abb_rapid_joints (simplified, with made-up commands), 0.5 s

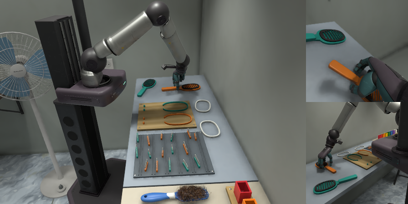R joints -18 59 30 94 27 25 -102, 368 403 16, 0 0 -100, -35 94 0, 43, tips 15 18 124, 23 75 125, 6 76 125, -10 40 66, -22 39 60. Torso joints 687. Base. Camera 604 -876 647, -26 83 -49, 96 27 -6
MoveAbsJ [-18.4,58.7,29.5,94.0,27.3,24.6,-102.3], v10, fine, tool0;
g_MoveTo 42.5;
Set_thumb [15.0,18.0,124.1];
Set_index [23.4,75.3,125.1];
Set_middle [5.9,75.8,124.9];
Set_ring [-10.2,40.0,66.3];
Set_little [-21.5,39.0,59.7];
Set_torso [687.4];
Set_base [0.0,0.0,0.0];

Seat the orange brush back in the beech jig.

MoveAbsJ [-18.3,59.9,29.7,93.7,27.2,24.0,-102.8], v20, fine, tool0;
g_MoveTo 34.6;
Set_thumb [15.0,23.0,124.1];
Set_index [23.4,71.2,125.1];
Set_middle [6.0,71.8,124.9];
Set_ring [-10.2,40.0,65.9];
Set_little [-21.2,39.0,59.7];
Set_base [0.0,0.1,0.0];
